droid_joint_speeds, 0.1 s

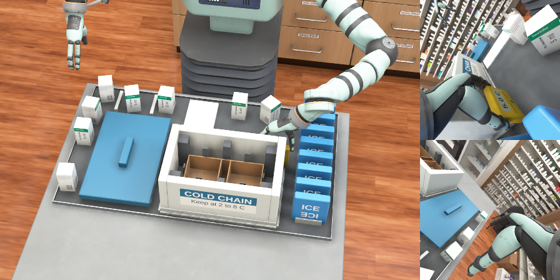R joints 6 101 19 123 111 -84 64, 412 -371 258, 0 0 -100, 100 0 0, 81, tips 13 -10 103, 18 89 104, 3 90 105. L joints 52 59 -43 96 117 -75 -34, 505 192 73, 18 0 -98, -4 100 0, 74, tips 12 3 104, 18 -83 105, 3 -84 106. Torso joints 276. Base. Camera 1768 199 1579, -64 -10 -76, -15 99 0

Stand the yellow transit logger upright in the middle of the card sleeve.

[-0.01, -0.02, 0.02, 0.00, 0.00, -0.02, 0.00, 0.00, 0.000, 0.000, 0.000, 0.000, 0.000, 0.000, 0.000, 0.000, 0.000, 0.21, 0.14, 0.02, 0.11, 0.21, -0.16, 0.21, 0.27, 0.000, 0.000, 0.000, 0.000, 0.000, 0.000, 0.000, 0.000, 0.000, 0.000, 0.000, 0.000, 0.00]
